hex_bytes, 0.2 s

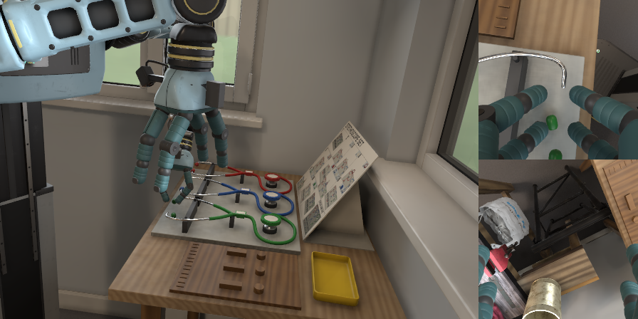R -59 188 522, 0 100 0, 55 0 84, 112, tips 19 -66 131, 19 66 131, -19 66 131, -19 -66 131. L -141 455 998, -6 89 -46, -100 -7 -2, 18, tips 18 17 131, 19 -17 131, -19 -17 131, -19 17 131. Base. Camera 522, 3 31 95, 100 -9 0

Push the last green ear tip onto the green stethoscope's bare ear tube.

8008008008008008000008008008008008008008008008008008008007D97F580285F9507C2D78800800800800800800800800800800800800800800800
